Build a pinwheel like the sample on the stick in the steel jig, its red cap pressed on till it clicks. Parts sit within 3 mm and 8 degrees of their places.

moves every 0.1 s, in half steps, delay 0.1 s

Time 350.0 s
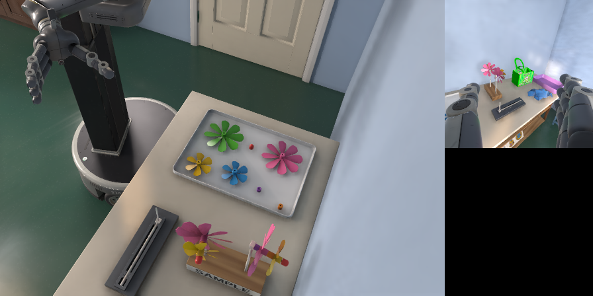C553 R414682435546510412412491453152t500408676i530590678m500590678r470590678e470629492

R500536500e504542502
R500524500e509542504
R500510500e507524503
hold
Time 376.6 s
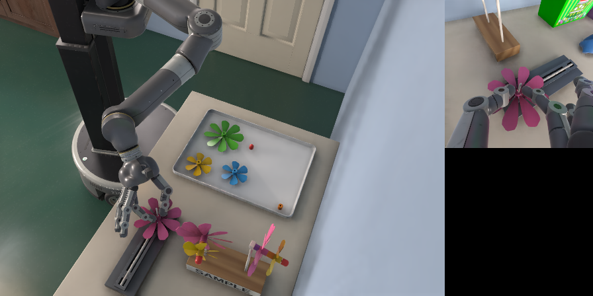C553 R464766387537571440418495443013t500480677i530611667m500516679r470611667e496693506

Rt500495500m500504500
Rt500494499i500507495m500506499r500507495
Rt500497499i500510493r500510493
Ri500511492r500510493
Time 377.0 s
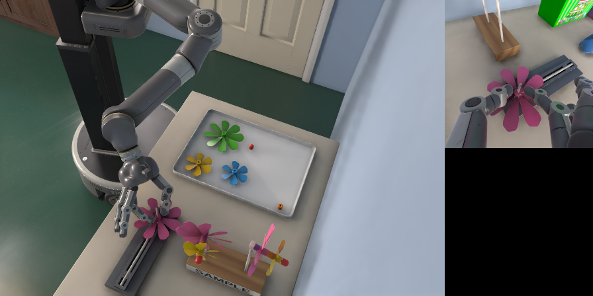C553 R464766387537571440418495443023t500475676i530616664m500522678r470616664e495694506

Ri500508494m500501500r500508494
Rt500501500
R500494500i500502498r500503498
R500482500
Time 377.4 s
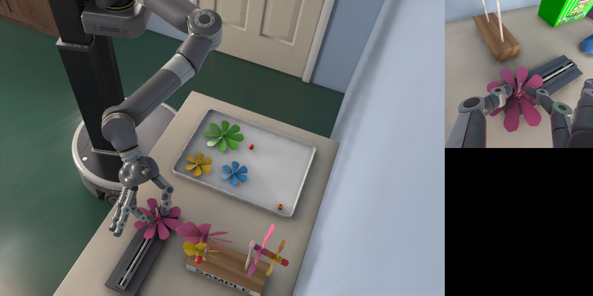C553 R464766387537571440418495443024t500475676i530624658m500523678r470624658e496694506

R502462501i500501499
R499440502i500503497r500501499
R502426501
R506428501500502500500
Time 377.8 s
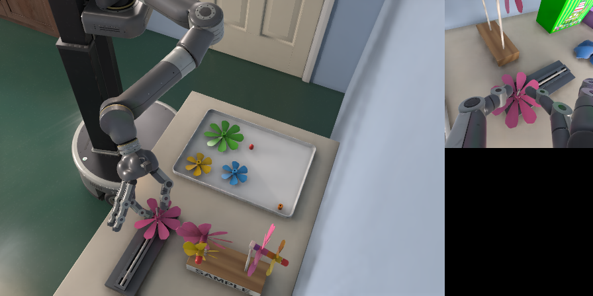C553 R464756387537571440418495443024t500476676i530622659m500523678r470623659e496688506

R527442504500506500500r500502498e519468525
R558462509502510501500e533484548
R584484515502514501500e542496566
R597504519502518501500
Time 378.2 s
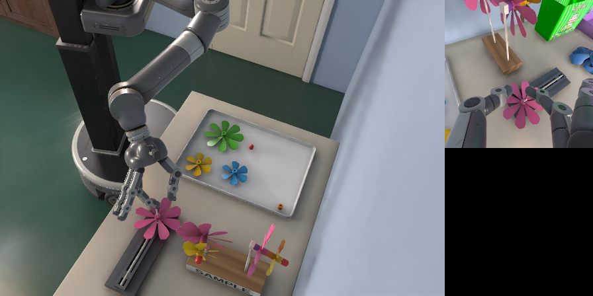C553 R475745389533571438414496450024t500476676i530622659m500523678r470623659e503681516

R602514519501520503500r500503497
R603518520499520502500e533524580
R603522520500522500500e528524573
R604526518502522501500e519516558
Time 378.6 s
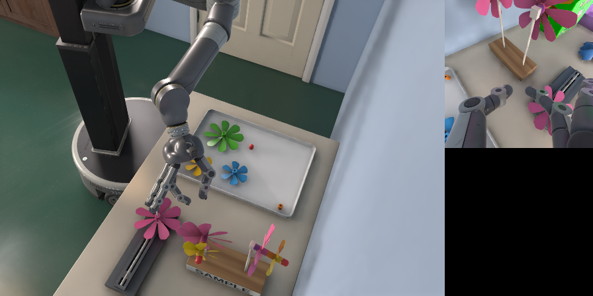C553 R494748393524572435408495461024t500476676i530622659m500523678r470623659e509683529

R602528519502522501500
R600528518500522500500
R597534519501522503500e506526534
R598530517502522501500e502536523
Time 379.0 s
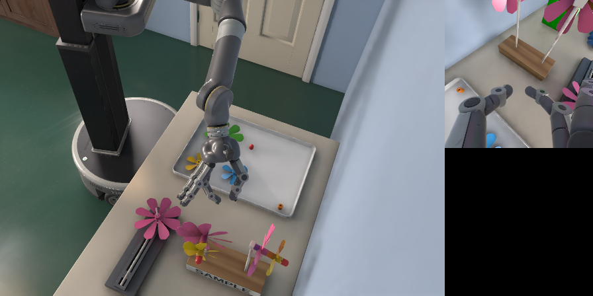C553 R519755397510573433402495479024t500476676i530622659m500523678r470622659e512687541

R596530516500522500500e499544513
R597532514500522500500e493556497
R599534515501520498500e488558483
R596538516503520499500e480550471
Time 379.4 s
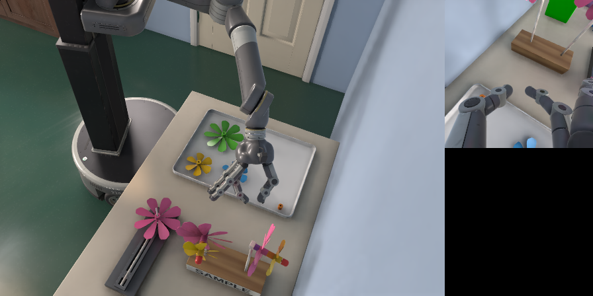C553 R538761400500574432400495494024t500476676i530622659m500523678r470622659e512695542

R588536515501518498500e479540455
R574532512501512498500e479526450
R555526510501508498500
R537518506
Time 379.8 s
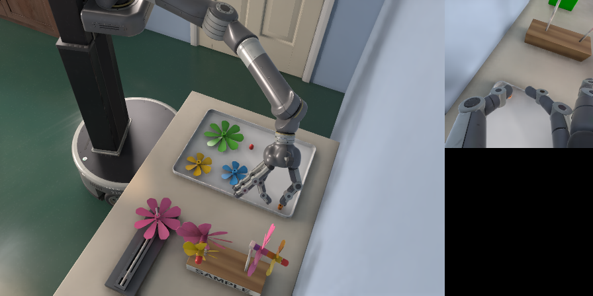C553 R555769404492574433400495506024t500476676i530622659m500523678r470622659e507704533

R519512502
R508506502
hold
hold
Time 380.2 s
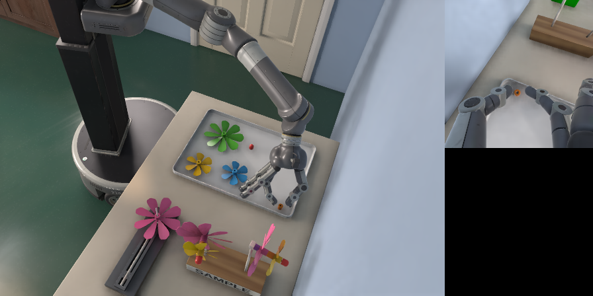C553 R559771404492574433400495507024t500476676i530622659m500523678r470622659e505705528

hold
R500502500
R500506500
R500510500
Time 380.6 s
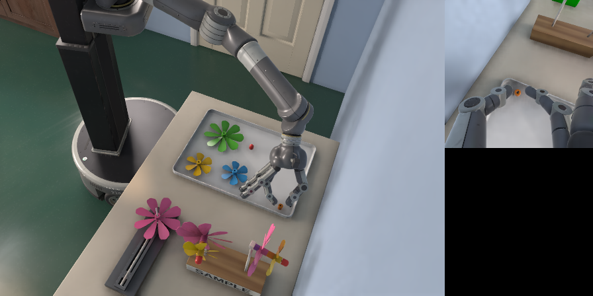C553 R559771404492574433400495506024t500476676i530622659m500523678r470622659e505705528

R500510500
R500510500
R500512500
R500512500
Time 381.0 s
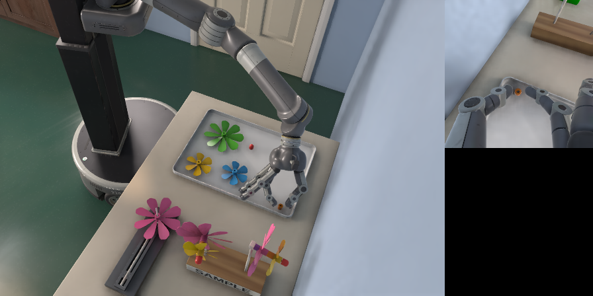C553 R559774404492574433400495506024t500476676i530622659m500523678r470622659e505706528

R500510500
R500510500
R500512500
R500512500
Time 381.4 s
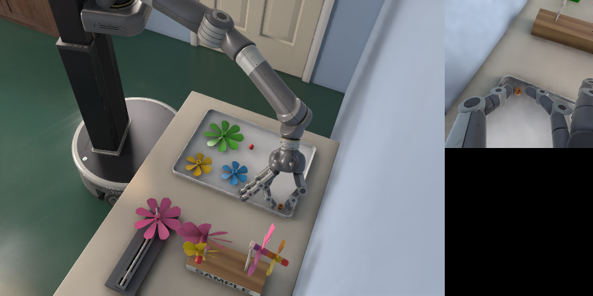C553 R559776404492574433400495506024t500476676i530622659m500523678r470622659e504707527

R500508500
R500500500
Rt500499501
hold
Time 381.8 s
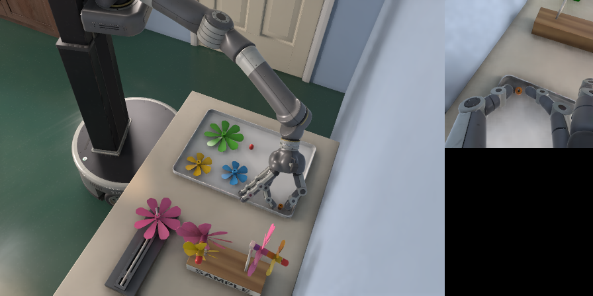C553 R559777404492574433400496506023t500476675i530622659m500523678r470622659e504708526

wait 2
Rt500499500
R500500500t500505500i500503497m500495500r500502498
hold
R500498500t500505500m500495500
Rt500506500i500503497m500495500
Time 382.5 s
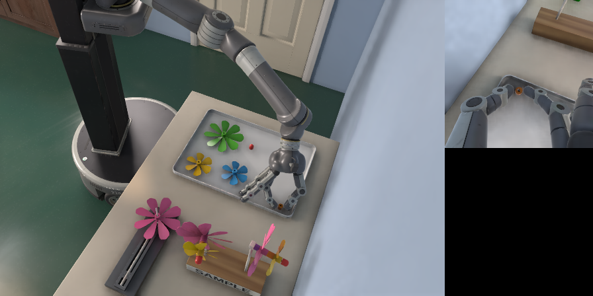C553 R559777404492574433400496506017t500479676i530622660m500519678r470622660e504708526

Rt500505500m500495500
R500500500t500505500m500495500
Rt500502499i500503497m500497499
Rt500502498i500500499m500495497r500500499
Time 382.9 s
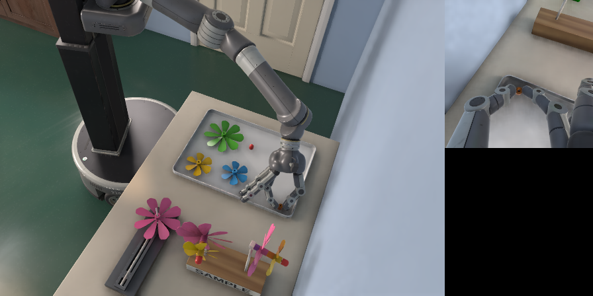C553 R559777404492574433400495506010t500482677i530621660m500516679r470621660e504708526

Ri500499501r500498502
R500498500i500498501r500498502
R500490500t500503499m500497499r500499501
R496480500i500499501
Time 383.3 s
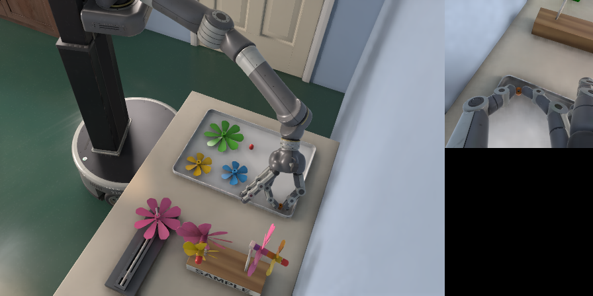C553 R559776404492574433400495506010t500482676i530617663m500515677r470618663e504708526

R487472499i500495504r500499501
R473468496500498500500
R451466491500496500500i500498501m500496499
R430470489500494500500i500500499
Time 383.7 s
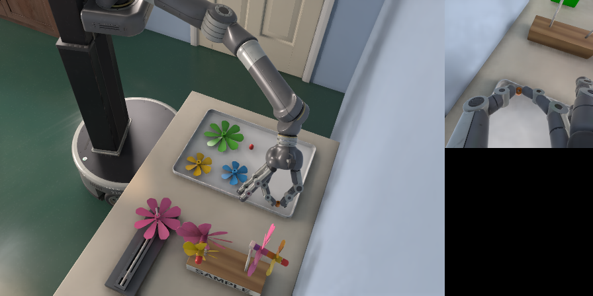C553 R555770403493574433400496505010t500482676i530613666m500516678r470617664e506705531

R416470487499492502500i500499500e520474542
R407470485499492502500i500497502e516468532
R403470486500492500500e514460518
R401472485502492501500
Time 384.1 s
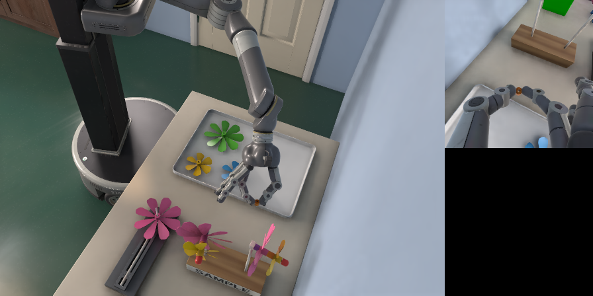C553 R536763400498574433400496499010t500482676i530612667m500516678r470617664e511699540

R401474485501490503500
R402476483499490502500e502452490
R402476483500490500500e498458481
R402476483500490500500e495458473
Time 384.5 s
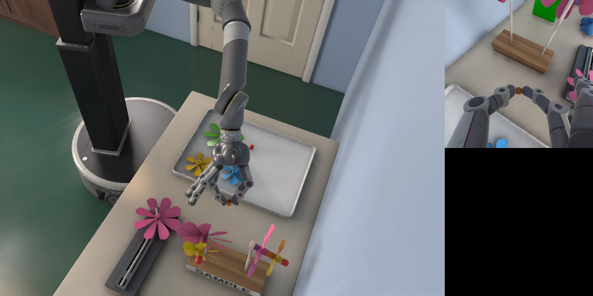C553 R514758397503574433401495491010t500482676i530611668m500516678r470617664e512687540

R400476482500490500500e495470469
R399480484502490501500
R402476483502490501500
R402478483500490500500
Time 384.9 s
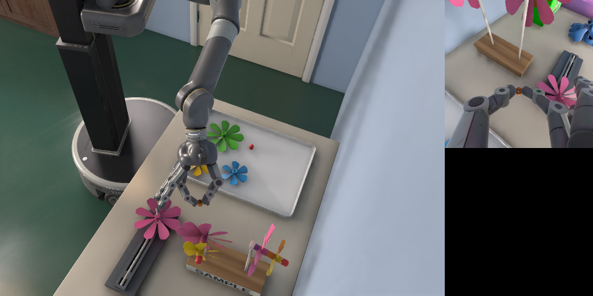C553 R493753393508574433402496483010t500482676i530611668m500516678r470617664e510680534

R402482483500492500500e482490454
R407484485500492500500e480496453
R420486487500494500500
R439492489500496500500
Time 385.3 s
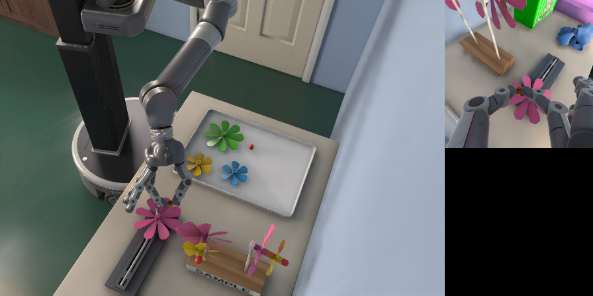C553 R472749389512574434403495477010t500482676i530611668m500516678r470617664e506677523

R461498493
R479502497
R492502498
hold
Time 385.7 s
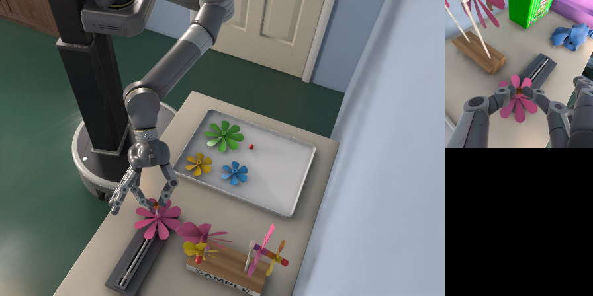C553 R465749388513574434403496475010t500482676i530611668m500516678r470617664e503676517

hold
R500504500
R500508500
R500510500
R500512500
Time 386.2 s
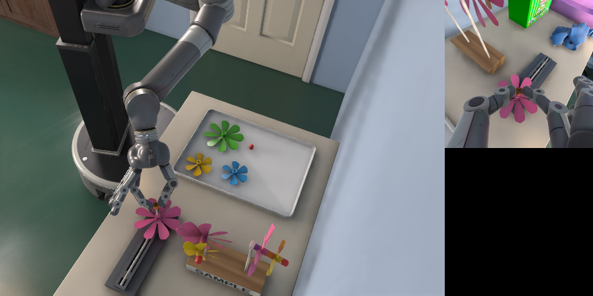C553 R465750388513574434403495476010t500482676i530611668m500516678r470617664e503677517

R500514500
R500518500
R500528500
R499536502
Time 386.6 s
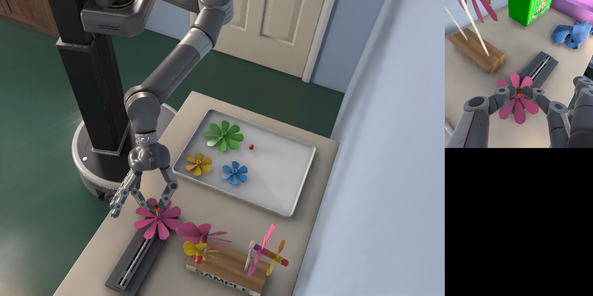C553 R465753388513574434403495476010t500482676i530611668m500516678r470617664e503679517

R499536502e501530503
R500528500
R500518500
R500510500t500502500m500497499
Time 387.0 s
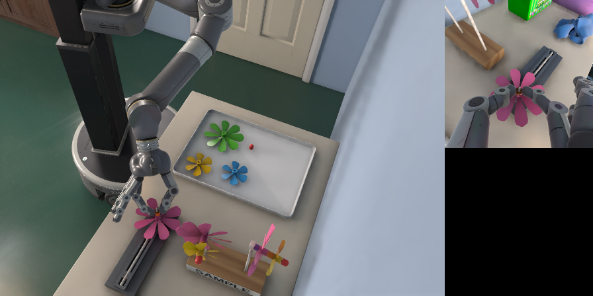C553 R465760388513574434403495476010t500482676i530611668m500516678r470617664e503684516

R500506500t500501500m500499500
Rt500499500m500501500
Rt500498500m500502500
Rt500496500m500504500
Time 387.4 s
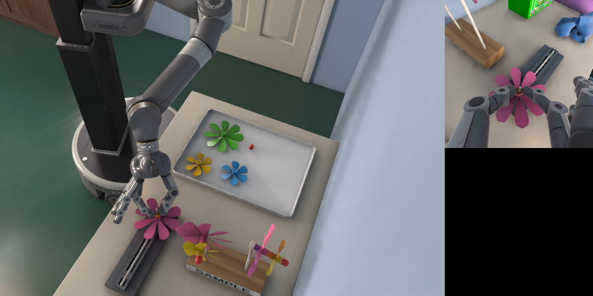C553 R465762388513574434403495476011t500482676i530611668m500517678r470617664e503685516

Rt500495500m500505500
Rt500495500i500507495r500504497
Ri500510492r500505495
Ri500511492r500506495
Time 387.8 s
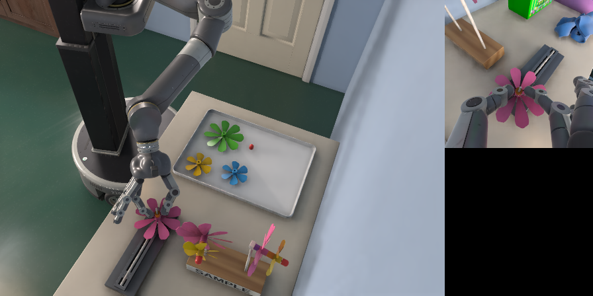C553 R465762388513574434403495476020t500477676i530612667m500521678r470617663e503685516

R500492500i500508494
R500482500i500505496
R499462502r500504496
R499440502r500502498
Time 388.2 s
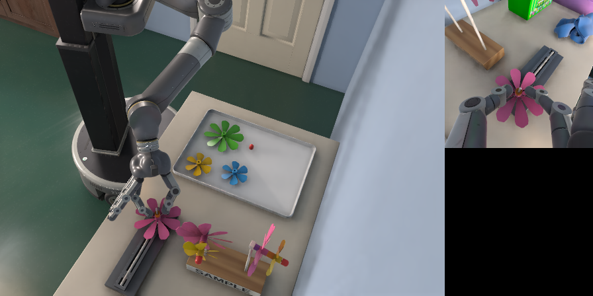C553 R465760388513574434403495476023t500475676i530624658m500522678r470622659e503684516

R504432506i500502498r500502498e506458511
R509440518r500504496e509464519
R522462539502498501500i500503497r500504496e517468539
R530486563e527480561
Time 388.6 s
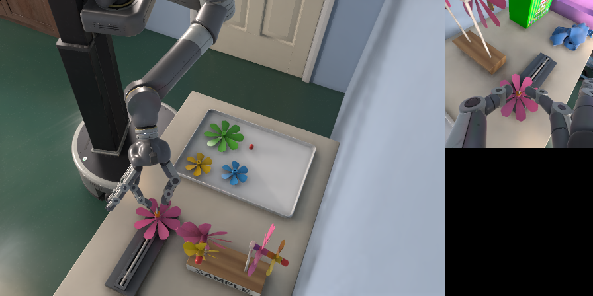C553 R466747390513574434403496476023t500475676i530622659m500522678r470622659e504675519

R541510579502500501500e533500580
R544524585
R544536585502500501500
R543542584504498502500
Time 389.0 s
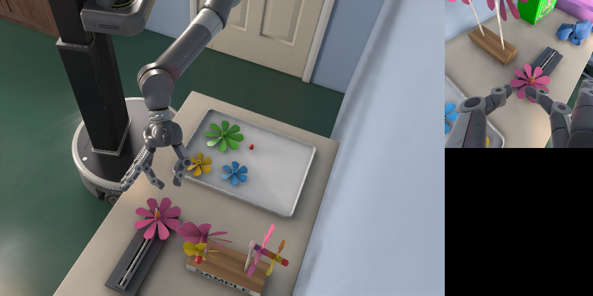C553 R474747406513575435403495475023t500475676i530622659m500522678r470622659e511674535

R542544581
R542546581e513528586
R540546580502500501500e508530587
R539548578
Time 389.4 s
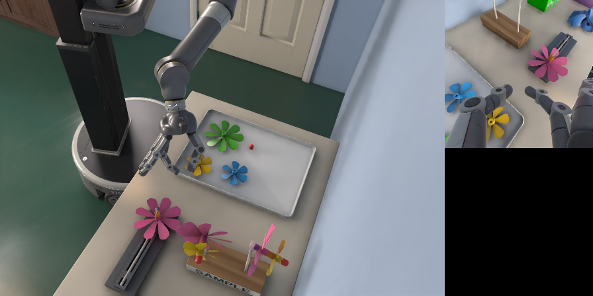C553 R484758426513576436404495474023t500475676i530622659m500522678r470622659e515680559

R536546570
R531538556503500499500
R519534540
R511524523502498501500
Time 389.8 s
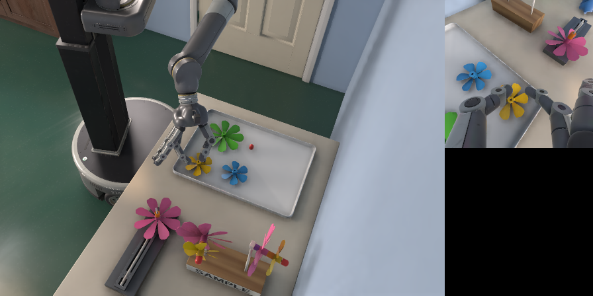C553 R491766439513576436403495474023t500475676i530622659m500522678r470622659e515683571

R506514511
hold
hold
hold
